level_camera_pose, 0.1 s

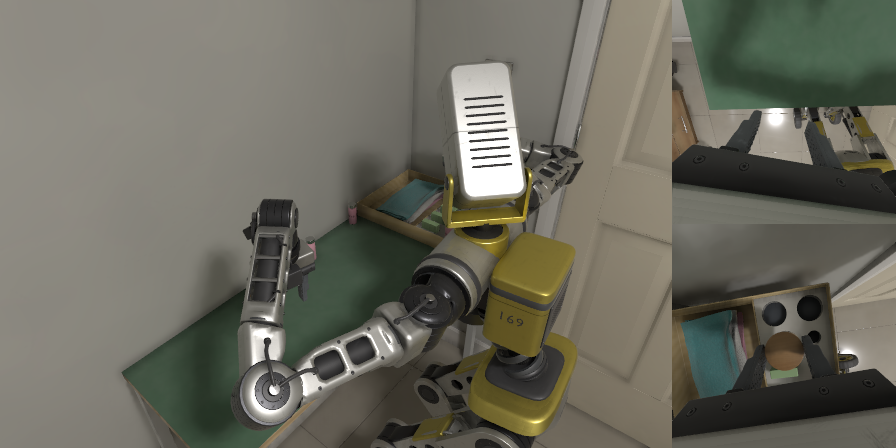R 362 754 1321, 21 94 27, 79 0 -62, 49. L -136 643 691, -5 100 7, 83 0 55, 61. Base. Camera 886, -3 56 83, 100 6 0
R590689580521594527579500438049 L466661423495600507583500555061 B500500500

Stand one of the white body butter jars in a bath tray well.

R600690581524594524571500430042
